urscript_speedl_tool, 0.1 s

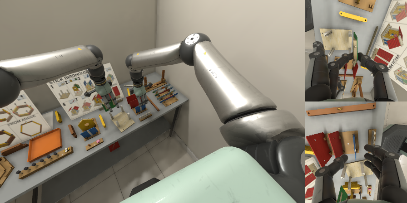R -87 563 515, 0 100 0, 54 0 -84, 40, tips 0 -29 145, 23 28 147, 0 28 147, -23 28 147. L -284 496 466, -9 99 10, -67 -13 73, 0, tips 0 9 144, 23 -84 143, 0 -7 145, -23 -84 143. Base. Camera 686, 0 74 67, 100 0 0

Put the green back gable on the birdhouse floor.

speedl(in_tool([0.000, 0.000, 0.000, 0.00, 0.00, 0.00]), a=5) # right
rq_move(175) # right
set_thumb([0.000, 0.000, 0.000]) # right
set_index([0.000, 0.000, 0.000]) # right
set_middle([0.000, 0.000, 0.000]) # right
set_ring([0.000, 0.000, 0.000]) # right
speedl(in_tool([-0.049, -0.031, 0.003, 0.01, 0.00, -0.06]), a=5) # left
rq_move(255) # left
set_thumb([0.000, 0.000, 0.000]) # left
set_index([0.000, 0.000, 0.000]) # left
set_middle([0.000, 0.000, 0.000]) # left
set_ring([0.000, 0.000, 0.000]) # left
set_base([0.000, 0.000, 0.00])
